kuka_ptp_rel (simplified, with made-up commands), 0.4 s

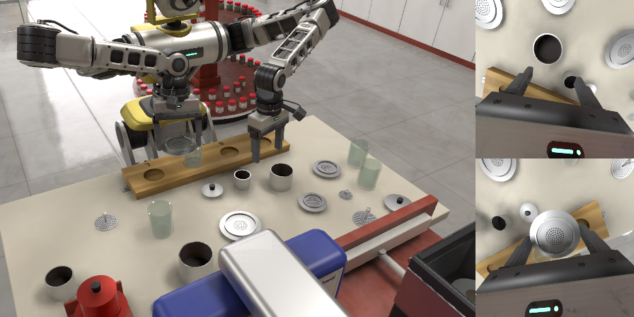R joints 125 37 -110 133 -80 77 -74, 330 -123 133, 20 -6 -98, -26 -97 1, 92. L joints 120 24 -119 102 -69 70 -97, 436 86 108, 7 2 -100, 26 -97 0, 82. Torso joints 321. Base. Camera 1175 -475 737, -69 44 -58, 51 86 4

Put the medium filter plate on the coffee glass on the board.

R: PTP_REL {A1 -2.02, A2 -12.65, A3 3.43, A4 0.95, A5 -0.14, A6 -2.22, A7 13.78}
R: GRIP(82.0)
L: PTP_REL {A1 -4.93, A2 2.52, A3 -0.98, A4 -7.44, A5 0.84, A6 1.29, A7 -9.46}
